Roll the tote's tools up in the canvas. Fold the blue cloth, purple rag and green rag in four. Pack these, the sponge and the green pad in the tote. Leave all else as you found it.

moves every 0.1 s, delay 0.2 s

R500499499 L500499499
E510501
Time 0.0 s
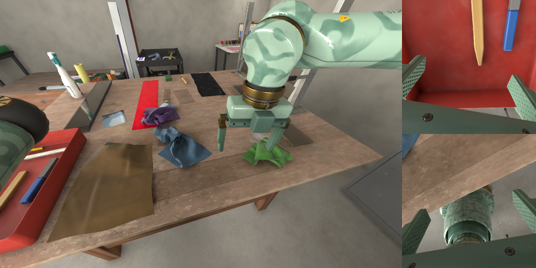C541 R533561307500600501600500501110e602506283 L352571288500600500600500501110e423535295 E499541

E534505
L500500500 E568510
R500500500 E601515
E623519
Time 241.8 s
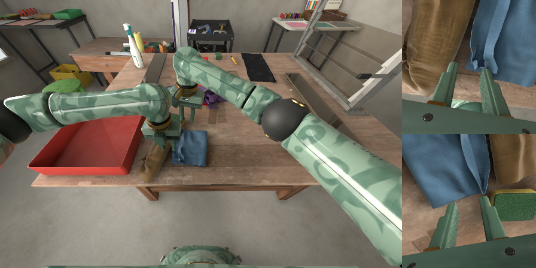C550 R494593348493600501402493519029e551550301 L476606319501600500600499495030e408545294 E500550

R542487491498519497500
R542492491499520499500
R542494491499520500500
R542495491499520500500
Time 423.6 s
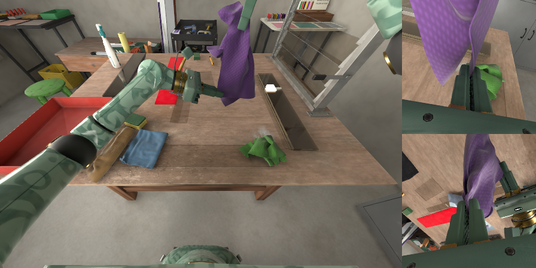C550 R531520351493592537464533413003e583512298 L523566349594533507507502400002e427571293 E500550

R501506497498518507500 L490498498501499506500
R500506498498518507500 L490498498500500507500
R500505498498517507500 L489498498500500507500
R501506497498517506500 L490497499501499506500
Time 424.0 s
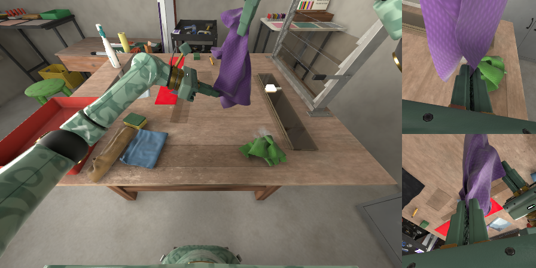C550 R532523351494593537441526424003e585512297 L519566348591541509508504400002e423567294 E500550

R501506497499517506500 L490497499501499506500
R500506497499517507500 L490498498500499507500
R501506498498518507500 L490498498500500507500
R501506497498517507500 L490498498501500506500
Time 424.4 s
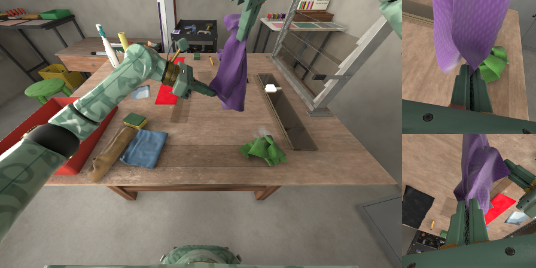C550 R532525350494593537422518440003e587511296 L515565348586550510509505401002e420563295 E500550

R501506497499517506500 L489497499501499506500
R500505497499517506500 L490497498501499507500
R500505497498518507500 L491496498501499507500
R501506497498518507500 L491497498500499507500
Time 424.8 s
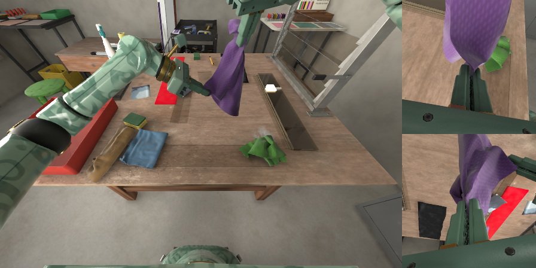C550 R532528349494593536408509462003e590511296 L511564348581557511509507401002e417559295 E500550

R501507497498517507500 L490497498500499506500
R500506497499517507500 L491496497501500506500
R500506497499517506500 L491495497501500507500
R501505497498517506500 L491496497501499507500
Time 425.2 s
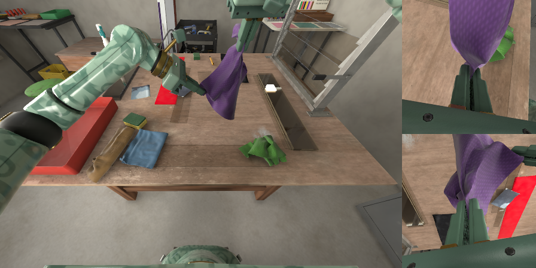C550 R532531348493593535401498486003e592510295 L507563347576564513510508401002e415554295 E500550

R501505497498518506500 L491496498501499507500
R501505496499518506500 L491496498501499509500
R500506496499518505500 L492495497501499510500
R501506496498518505500 L492495497502499510500
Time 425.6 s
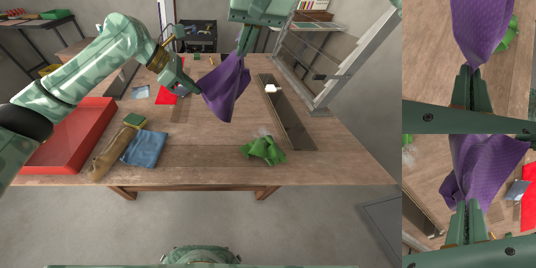C550 R533533347494594535401489512003e593509294 L503561346569571514510510401002e413550296 E500550

R501506496498518505500 L491495497502500510500
R501505497498518505500 L491494497502500510500
R501505497499518505500 L492494496501500510500
R501505496499518505500 L493494496501499511500
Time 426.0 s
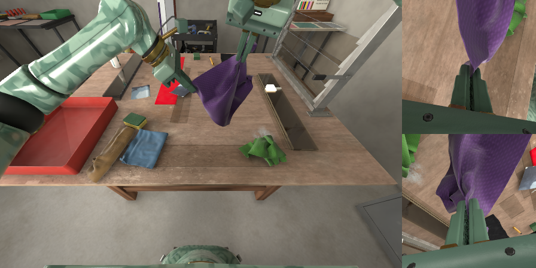C550 R533536346496594534409483537003e594507293 L499560345558580516509514401002e413543297 E500550

R501505495499517505500 L493494496502499511500
R501505495498517505500 L493493496502499510500
R500506496498518505500 L492492496502500510500
R500506496498518504500 L492493497501500510500
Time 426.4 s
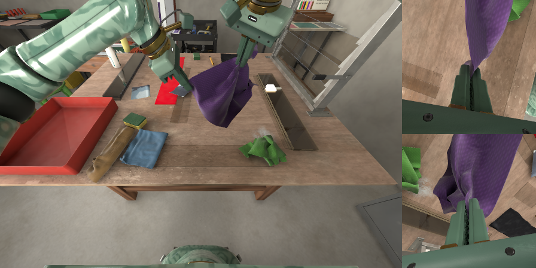C550 R533539345497594533423477559003e595506292 L496557344545587519507517402002e414536298 E500550

R500505496499518504500 L492493496501499510500
R500505495499518505500 L492493496502499510500
R501506495498518505500 L493492496502499511500
R501505496498518505500 L493492496502500511500
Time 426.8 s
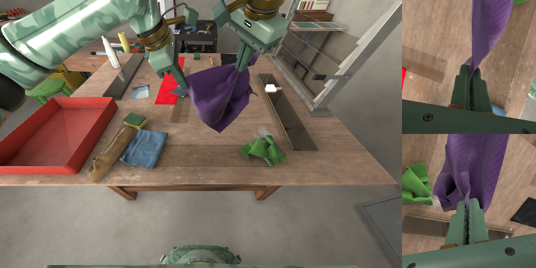C550 R533541343499595531443474578003e595504291 L493555342532592521506520402002e416529298 E500550

R501505496499518505500 L492492496502500510500
R500505495499518505500 L492492496502499510500
R500506495498518505500 L492492496501499510500
R501505496498518505500 L493492496501499511500
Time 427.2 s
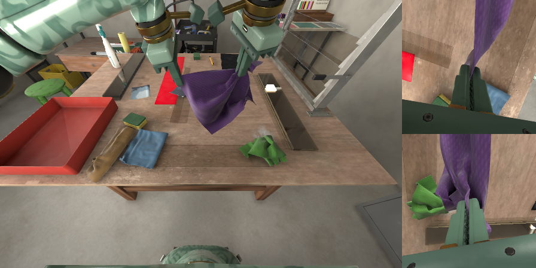C550 R533544342500596529467472590003e595502290 L489551341518596523503523403002e418521297 E500550

R501505496499517505500 L492492496502499510500
R500504496499514503500 L493493497502499508500
R500503497499511502500 L495495497501500506500
R501502499499506501500 L497497499
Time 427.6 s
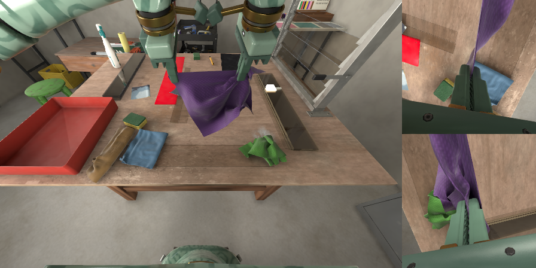C550 R533546340500596527492473596003e595501289 L487549340504597525501525403002e421514297 E500550

hold
hold
hold
hold
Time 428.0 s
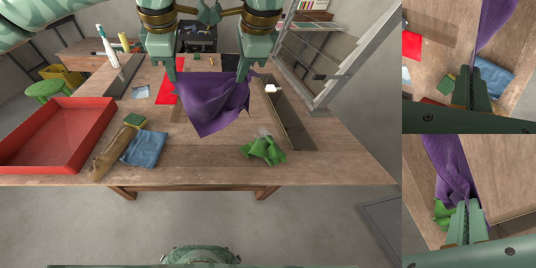C550 R533547340500597526500474597003e595500289 L486548339500597525500525403002e422512296 E500550

hold
hold
hold
hold
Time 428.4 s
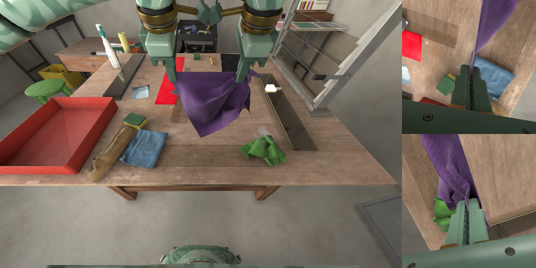C550 R533547340499597526500474597003e595500289 L486548339500597525500525403002e422512296 E500550

hold
hold
hold
hold
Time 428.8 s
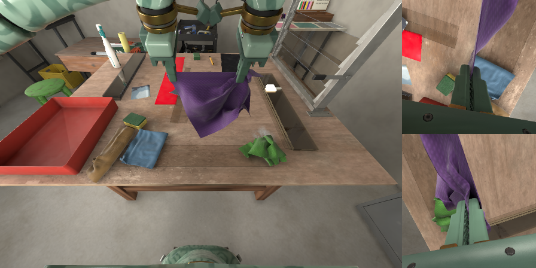C550 R533547340499597526500474597003e595500289 L486548339500597525500525403002e422512296 E500550

hold
hold
hold
hold
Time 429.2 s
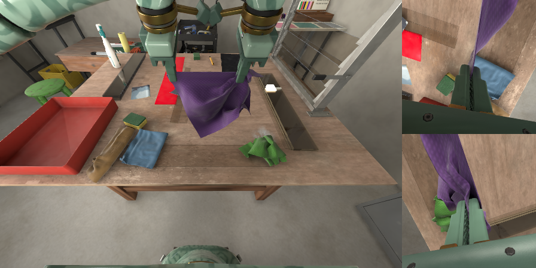C550 R533547340499597526500474597003e595500289 L486548339500597525500525403002e422512296 E500550

hold
hold
R500499499500500500500
hold
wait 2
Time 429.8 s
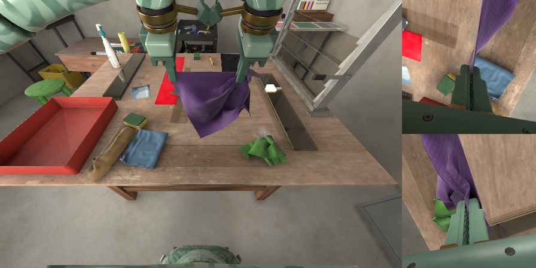C550 R533547340499597526500474597003e595500289 L486548339500597526500526403002e422512296 E500550

R501500500500500499508 L501499499
R501500500500500499520 L503499499
L504499499
R500499499500500500512 L505500500
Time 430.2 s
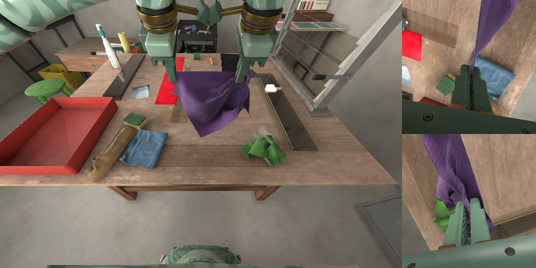C550 R533547340499597526500474597011e595500289 L486548339500597526500526403002e422512296 E500550

R500499499 L505500500
L505500499
L503499499
hold
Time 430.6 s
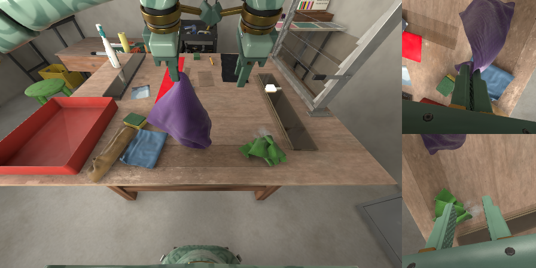C550 R533547340499597525500475597035e595500289 L488548339500597525500525403002e424512297 E500550

hold
hold
hold
R504492498501500499503 L501498499
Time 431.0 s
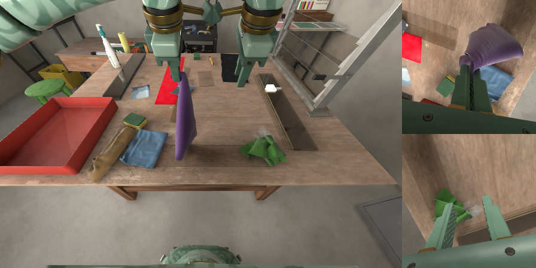C550 R533547340499597526500475597035e595500289 L489548339500597526500526403002e425511297 E500550

R509485496501500500505 L502496500
R516482496500500504500 L503490501501500500500
R520486498499500508500 L504485502502500500500
R523492500499500513500 L504482504503500500500
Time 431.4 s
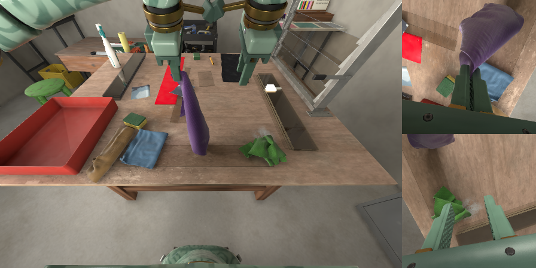C550 R535543339499596526500474596040e598499286 L489547340500597526500526403002e426510297 E500550

R523498502498499517500 L503482504503500500500
R524501504498499519500 L502481505503500500500
R524502505498500519500 L502481505504500501500
R523504504498500518500 L502480505504500500500
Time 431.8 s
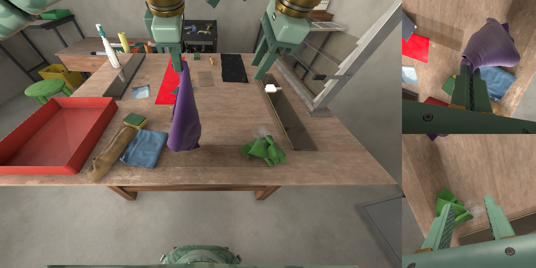C550 R543541339483595525504476597040e609504283 L490541341500596529500529404002e427507296 E500550

R520506504498499518500 L502481504504500500500
R513509504498499519500 L502482504503500499500
R507513505498499519500 L502484504503500499500
R500517505498498519500 L503486504503500498500
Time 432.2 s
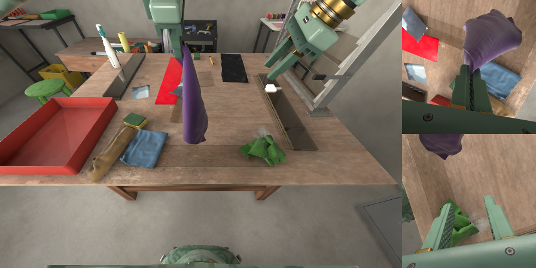C550 R553542341458588522509480598040e621516277 L491533343500594533500533406002e430504295 E500550

R496519505498497518500 L503486503503500498500
R492521505497497518500 L503487502503500498500
R492522505497498519500 L502488502502500498500
R491522505498498519500 L502488502502500497500
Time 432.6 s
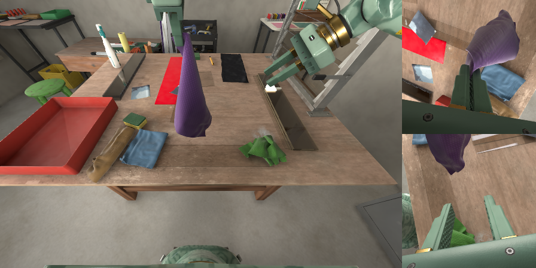C550 R554549344436575518510486598040e626527275 L492527345502593537501537407002e431501294 E500550

R492521505498498518500 L503488502502500497500
R493516503498498515500 L502490501503500498500
R496512502499499511500 L501493501
R498506501500499506500
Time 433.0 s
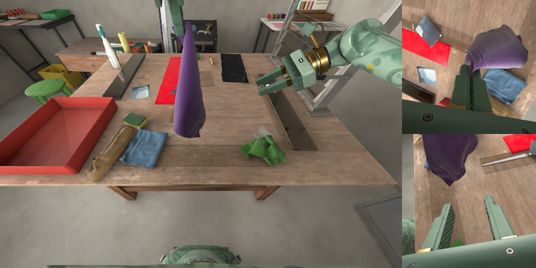C550 R550559346417554512510493599040e627540275 L494521346506592540502540408002e432500294 E500550

R499502500 L500498500
R499500499500500500500
L500499499
hold
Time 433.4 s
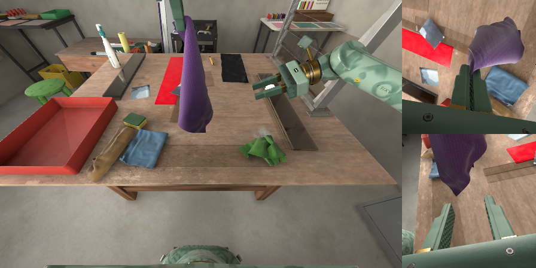C550 R550562347412547511509494599040e626543275 L494520347506591541502541409002e432500293 E500550

hold
R500499500
hold
hold
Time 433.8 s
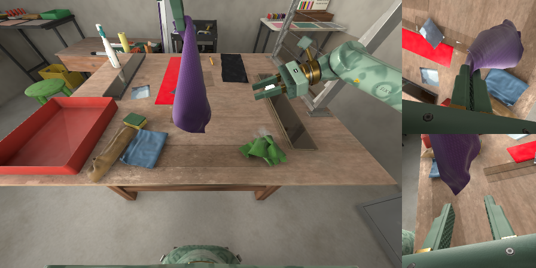C550 R549562347413547511509494599040e627543275 L494520347506591541502541409002e432499293 E500550

hold
hold
hold
hold
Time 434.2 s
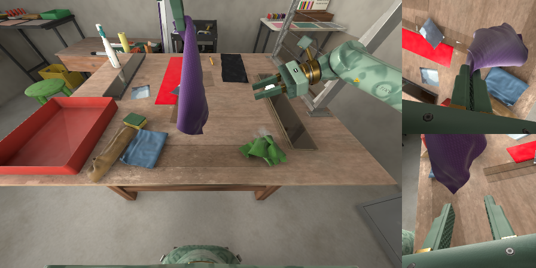C550 R549562347413547511509494599040e627543275 L494520347506591541502541409002e432499293 E500550

hold
hold
hold
hold
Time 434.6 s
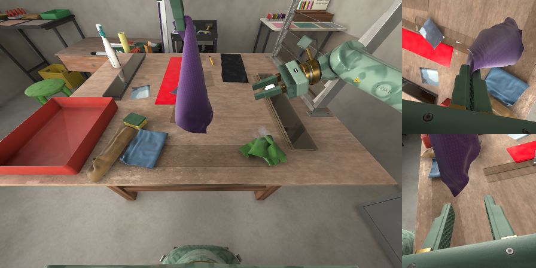C550 R549562347413547511509494599040e627543275 L494520347506591541502541409002e432499293 E500550

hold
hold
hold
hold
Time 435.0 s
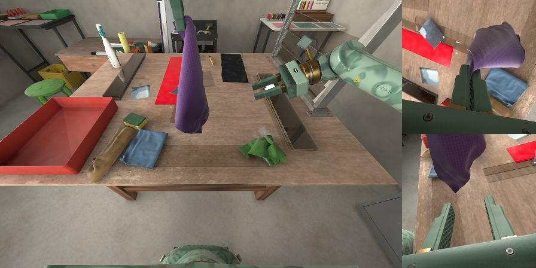C550 R549562347413547511509494599040e627543275 L494520347506591541502541409002e432499293 E500550

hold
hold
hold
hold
